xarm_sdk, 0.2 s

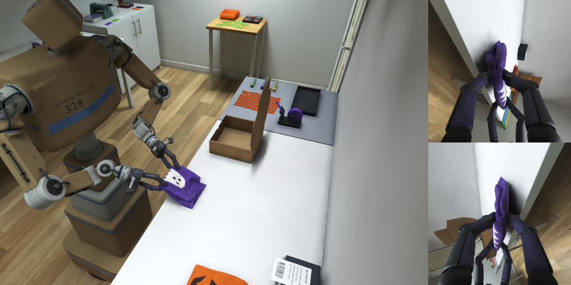R 449 -61 61, 87 31 -39, -39 -7 -92, 3, tips 0 -10 147, 0 10 148. L 449 54 61, 88 -29 -39, 39 -6 92, 3, tips 0 8 147, 0 -12 148. Base. Camera 939 -693 947, -29 71 -64, 92 39 0
right.set_servo_cartesian([449.5, -60.7, 61.1, -112.9, 3.3, -71.6])
right.set_gripper_position(20)
right.move_thumb(0.0, -9.5, 146.6)
right.move_index(0.0, 10.1, 148.4)
left.set_servo_cartesian([449.1, 53.8, 61.1, 112.7, 3.4, 73.0])
left.set_gripper_position(21)
left.move_thumb(0.0, 7.6, 146.9)
left.move_index(0.0, -12.1, 148.0)
base.move(0.0, 0.0, 0.0)

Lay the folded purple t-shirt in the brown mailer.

right.set_servo_cartesian([454.5, -60.1, 74.9, -117.1, 5.0, -71.9])
right.set_gripper_position(0)
right.move_thumb(0.0, 16.8, 131.5)
right.move_index(0.0, -29.2, 123.0)
left.set_servo_cartesian([453.6, 53.0, 74.8, 116.8, 4.9, 72.8])
left.set_gripper_position(0)
left.move_thumb(0.0, -18.5, 131.4)
left.move_index(0.0, 26.4, 124.3)
base.move(-0.2, 0.2, 0.0)
